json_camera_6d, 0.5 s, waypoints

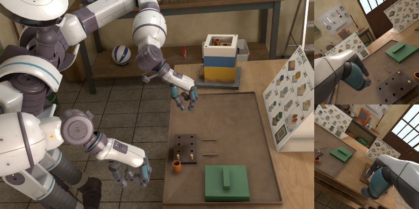R -68 222 1049, 9 82 57, 99 -3 -13, 21, tips 21 29 153, 23 86 155, 9 55 93. L 120 8 1493, 20 82 54, -96 5 28, 0, tips 22 -44 153, 24 -72 155, 9 -54 93. Base. Camera 1054, -10 -82 -57
{"right": {"position": [-0.068, 0.222, 1.049], "rotation": [0.088, -0.573, 0.815, 0.992, -0.026, -0.126], "gripper": 0.021, "thumb": [0.021, 0.029, 0.153], "index": [0.023, 0.086, 0.155], "middle": [0.009, 0.055, 0.093]}, "left": {"position": [0.120, 0.008, 1.493], "rotation": [-0.199, 0.568, -0.798, -0.960, 0.052, 0.276], "gripper": 0.000, "thumb": [0.022, -0.044, 0.153], "index": [0.024, -0.072, 0.155], "middle": [0.009, -0.054, 0.093]}, "base": [0.000, 0.000, 0.000]}

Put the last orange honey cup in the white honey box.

{"right": {"position": [-0.068, 0.223, 1.049], "rotation": [0.088, -0.575, 0.814, 0.992, -0.027, -0.126], "gripper": 0.021, "thumb": [0.021, 0.029, 0.153], "index": [0.023, 0.086, 0.155], "middle": [0.009, 0.055, 0.093]}, "left": {"position": [0.060, 0.180, 1.408], "rotation": [-0.371, 0.548, -0.749, -0.909, -0.051, 0.413], "gripper": 0.000, "thumb": [0.022, -0.043, 0.153], "index": [0.024, -0.072, 0.155], "middle": [0.009, -0.054, 0.092]}, "base": [0.000, 0.000, 0.000]}
